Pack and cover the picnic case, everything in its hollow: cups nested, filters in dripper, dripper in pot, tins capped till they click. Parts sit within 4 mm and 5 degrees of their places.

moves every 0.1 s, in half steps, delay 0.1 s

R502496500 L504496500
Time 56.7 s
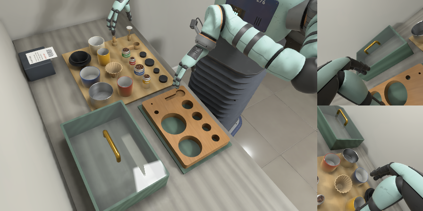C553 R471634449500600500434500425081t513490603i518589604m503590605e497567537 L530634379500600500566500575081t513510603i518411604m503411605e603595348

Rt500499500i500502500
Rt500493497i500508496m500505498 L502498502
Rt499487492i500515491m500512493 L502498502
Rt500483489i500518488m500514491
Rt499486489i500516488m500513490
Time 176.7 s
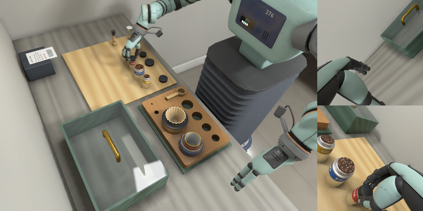C553 R481674444500600500426500433021t513522604i520554606m505554604e531645525 L565633297500600500585500553081t513510603i518411604m503411605e659581312

R502498502
R502488502t502527490m499489496
R500480502
R502474502
hold
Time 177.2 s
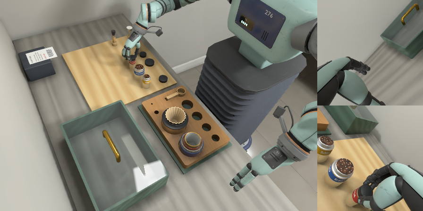C553 R481671444501600500426501433021t513522604i520554606m504555605e529644525 L565633297500600500585500553081t513510603i518411604m503411605e659581312

R502492500
R500496500
hold
hold
R502472500
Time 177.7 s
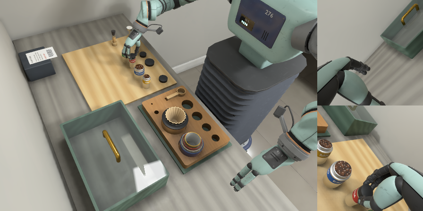C553 R481670444501600500426501433021t513522604i520554606m504555605e529644525 L565633297500600500585500553081t513510603i518411604m503411605e659581312

R506446497
R515436488e469478490
R527434473
R543440454500496500500
R557450439500492498500
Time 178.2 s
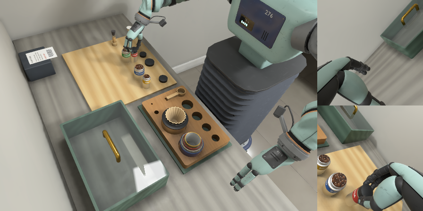C553 R486656439500600500426500433021t513522604i520554606m504555605e519637521 L565633297500600500585500553081t513510603i518411604m503411605e659581312

R566466427498488498500e458496437
R571478423498488498500e467508425
R573488423498488498500e472512417
R573496423498488498500e479516414
R573502423498488498500e487518409
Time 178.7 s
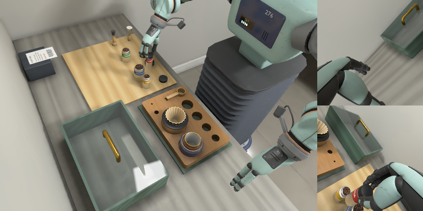C553 R504650418501600499433500426021t513522604i520554606m504555605e510638500 L565634297500600500585500553081t513510603i518411604m503411605e659581312

R573504421498486500500e495518406
R573506423498486498500e503518407
R573508423498488498500e511518408
R573508423498488498500e519516409
R573508425498488498500
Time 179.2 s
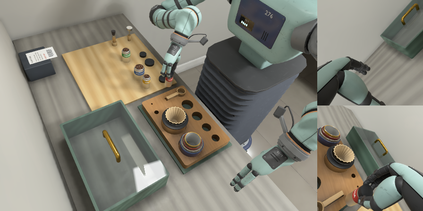C553 R525652395502600499443500418021t513522604i520554606m504555605e511643473 L565633296500600500585500553081t513510603i518411604m503411605e659581312

R571510425498488498500
R571510423498488498500
R571510425498488498500
R573510425496488499500e527486426
R571512425496488499500e521472427
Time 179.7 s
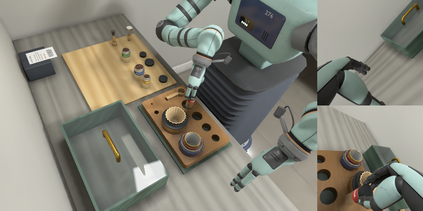C553 R545656373503600499452500412021t513522604i520554606m504555605e520642450 L565633296500600500585500553081t513510603i518411604m503411605e659581312

R569514425498488498500e530478430
R568518427498490498500e543486436
R562520432496494499500
R546520450496496499500
R529520470e517488476
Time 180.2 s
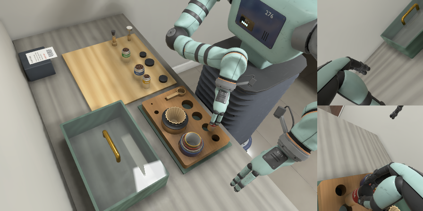C553 R564662353503600498460499408021t513522604i520554606m504555605e531638434 L565633296500600500585500553081t513510603i518411604m503411605e659581312

R512512486e503488488
Re498496496
hold
hold
hold
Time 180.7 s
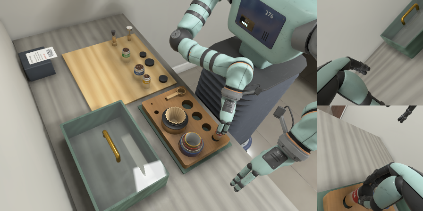C553 R566664350503600497461499408021t513522604i520554606m504555605e531636432 L565633296500600500585500553081t513510603i518411604m503411605e659581312

hold
hold
R499496504
hold
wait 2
R500504504t502526490i498484494
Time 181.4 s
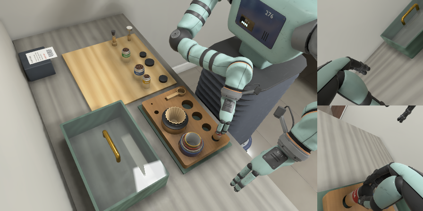C553 R566664350504600497461499408021t512522604i520554606m504555605e530637432 L565633296500600500585500553081t513510603i518411604m503411605e659581312

R499510504
R499510504
R500512504
R500522502
R500528502
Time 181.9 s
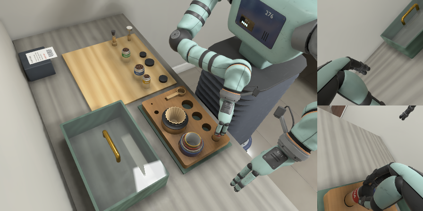C553 R566668350504600497461499408020t511522604i521554605m504555605e531638433 L565633296500600500585500553081t513510603i518411604m503411605e659581312

R500528504
R500522504
R500512504
R500502502
hold
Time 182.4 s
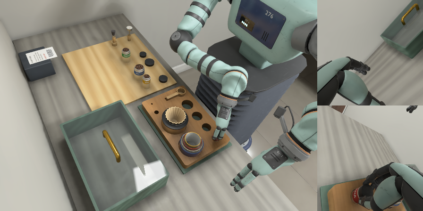C553 R566674350503600497461499408020t511522604i521554605m504555605e531640435 L565633296500600500585500553081t513510603i518411604m503411605e659581312

hold
Rt503520494i497488496m500491497
Rt501507499i499496499m500497499
Rt500499500i500501500m500501500
Rt500499500
Rt500499500i500502500m500502500
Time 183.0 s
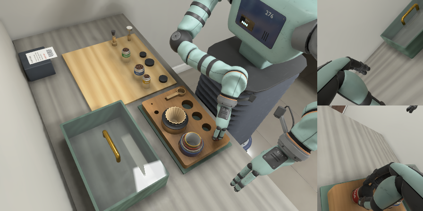C553 R566674350503600497461499408024t511520604i521555606m504556605e531640435 L565633296500600500585500553081t513510603i518411604m503411605e659581312

Rt500499500i500502500m500503500
Rt500496500i500507500m500506500
Rt501495500i500508500m501506500
Rt501497500i499505500
Rt501499500
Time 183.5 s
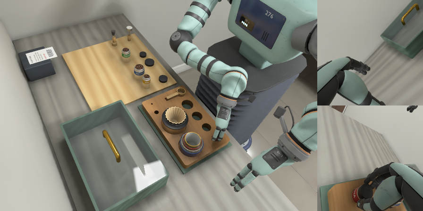C553 R566675350503600497461499408035t511516604i521562606m505562605e531640435 L565633296500600500585500553081t513510603i518411604m503411605e659581312

Rt501500500
hold
hold
R500480504
R499466506t500498500i500503500m500503500
R489468522t500494500i500506500m500506500
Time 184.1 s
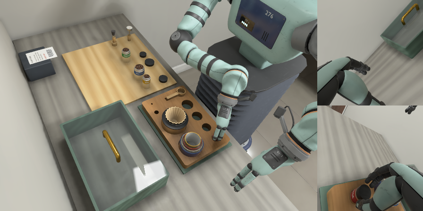C553 R565671350503600497460499408037t512515604i520564606m505564605e531639434 L565633296500600500585500553081t513510603i518411604m503411605e659581312

R477476541500502502500
R463482563500506502500m500504500e463508545
R452488582502512500500e457512562
R447494591502514500500e461518573
R445498593502516502500e463518579
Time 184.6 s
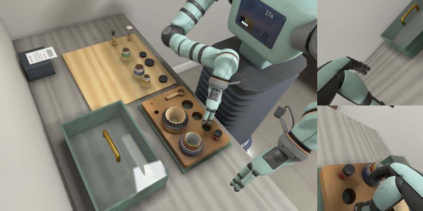C553 R554667368503600497454498411048t512509604i520569606m505570605e521643449 L565633297500600500585500553081t513510603i518411604m503411605e659581312

R445502593502516502500e468514583
R445504593502516502500e470508588
R443504594504516501500
R445504593504516500500
R445506593502514500500
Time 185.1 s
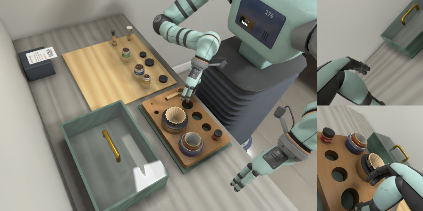C553 R539668394502600498441499419048t512509604i520569606m505570605e513645475 L565633296500600500585500553081t513510603i518411604m503411605e659581312

R443506594502514502500
R443506594502516502500
R445506593502516502500e491464608
R445506593502516502500e497452607
R445506593502516500500
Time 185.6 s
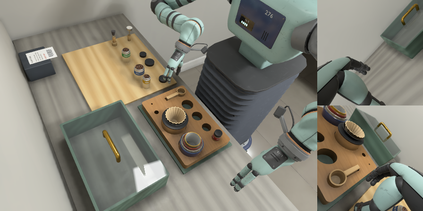C553 R523670419501600498430499429048t512509604i520569606m505570605e511637506 L565633297500600500585500553081t513510603i518411604m503411605e659581312

R445506593502516500500
R445506593502516502500
R445506593502514502500
R445508591502514502500
R445510591502516502500
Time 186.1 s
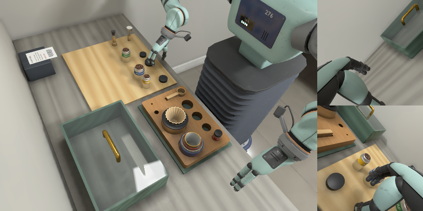C553 R507673445500600499421500439048t512509604i520569606m505570605e517616533 L565633297500600500585500553081t513510603i518411604m503411605e659581312

R445512591502516500500
R448516587500512500500e525414539
R453520580500506502500
R465524561
R480522535500502500500
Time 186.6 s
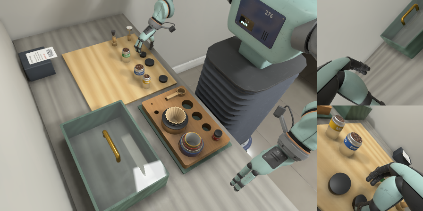C553 R494679467500600500416500446048t512509604i520569606m505570605e524596543 L565633297500600500585500553081t513510603i518411604m503411605e659581312

R492512517
hold
hold
R502498500
R502500500
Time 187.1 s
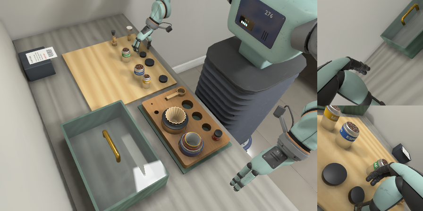C553 R492681469500600500415500447048t512509604i520569606m505570605e524597543 L565633297500600500585500553081t513510603i518411604m503411605e659581312

R502512500
R502526500t501504500i500497500m500497500
R502528500t501506500i500495500m500495500
R502522500
R502510502t500505500i500495500m500495500
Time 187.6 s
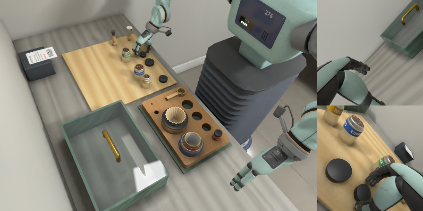C553 R492687469500600500415500447039t513514604i520565606m505566605e525603543 L565633297500600500585500553081t513510603i518411604m503411605e659581312

Rt500504500i500494500m500495500
R502498500t500504500i500494500m500495500
R502498500t500504500i500494500m500495500
Rt500499500i500499500m500495500
R502498502t500504499i499496499m500499499
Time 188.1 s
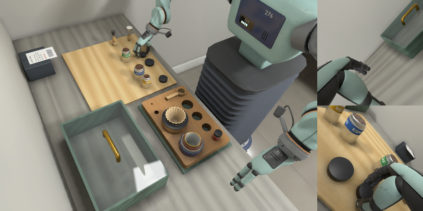C553 R493687468500600500415500447031t513516605i520559606m505560605e525604543 L565633297500600500585500553081t513510603i518411604m503411605e659581312

Rt501515497i499492498m500495498
Rt502526493i498488497m500491497
Rt503528491i498486496m500489496
Ri498485496m500487496
hold
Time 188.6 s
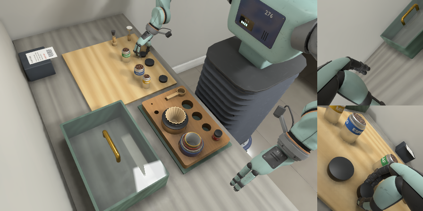C553 R493687469500600500415500447027t513519604i520558605m505559605e525604543 L565633297500600500585500553081t513510603i518411604m503411605e659581312

hold
R502478498m499487495
R503456490
R506446467500496500500
R507444443500492500500
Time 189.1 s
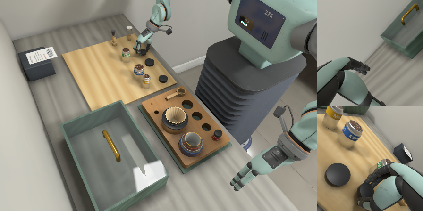C553 R493680465500600500416500446027t513519604i520558606m505559605e523600542 L565633297500600500585500553081t513510603i518411604m503411605e659581312

R511448422500488500500
R511456410500486500500
R512462404500484500500
R514466404500484500500e451550431
R514472402500484500500
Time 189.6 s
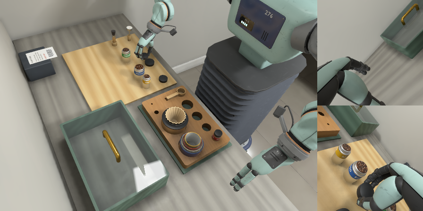C553 R496669440500600501424500435027t513519604i520558606m505559605e512612529 L565633297500600500585500553081t513510603i518411604m503411605e659581312

R514478402498484500500
R513488410498486500500
R511498424498488500500
R508510449
R505518475
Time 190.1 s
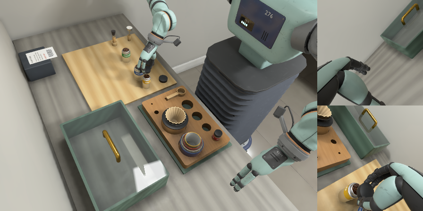C553 R499668417500600501432501427027t513519604i520558606m505559605e505623509 L565633296500600500585500553081t513510603i518411604m503411605e659581312

R503512492
hold
hold
hold
R499502504
R499506506
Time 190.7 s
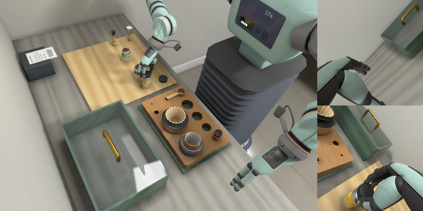C553 R499670416500600500432500427027t513519604i520558606m505559605e505625508 L565633297500600500585500553081t513510603i518411604m503411605e659581312

R500508504
R500508502
R502508502
R502508502
R500508502
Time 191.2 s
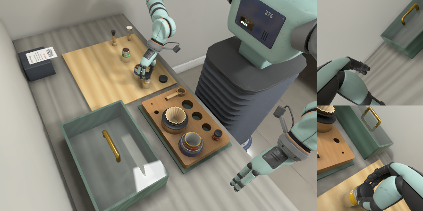C553 R499673416500600500432500427027t513519604i520558606m505559605e506627508 L565633297500600500585500553081t513510603i518411604m503411605e659581312

R500508502t501526491
R500508502
R500512502502500500500
R500512504
R500508504
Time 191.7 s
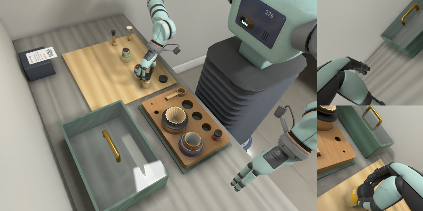C553 R499674416500600500432500427027t513519604i520558605m505559604e506628508 L565633297500600500585500553081t513510603i518411604m503411605e659581312

R500498504
R500488504
R500482504
R500476502
R502482502
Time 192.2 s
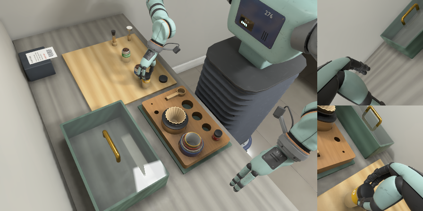C553 R499672417500600501432501427027t512519604i520557606m505559605e505626508 L565633297500600500585500553081t513510603i518411604m503411605e659581312

hold
hold
hold
R509480495
R520464483
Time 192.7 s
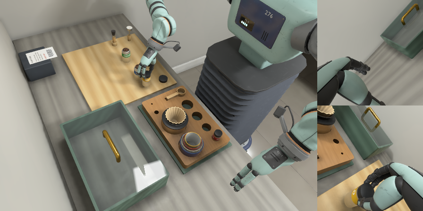C553 R500669416500600501432500427027t512519604i520557606m505559605e505625507 L565633297500600500585500553081t513510603i518411604m503411605e659581312

R540458465500494500500
R560460448500488500500
R571466437498488500500
R574472432498486500500t504526491
R576476432500484500500
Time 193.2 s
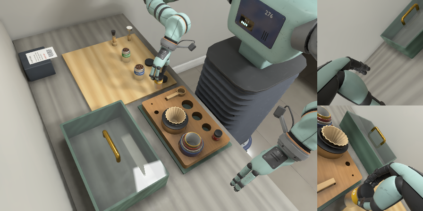C553 R516660401500600500439500421027t512519604i520557606m505559605e501627488 L565633296500600500585500553081t513510603i518411604m503411605e659581312

R578480432500486498500
R578482432498486498500
R576484432498484500500
R579488434498484500500
R579492434498486498500
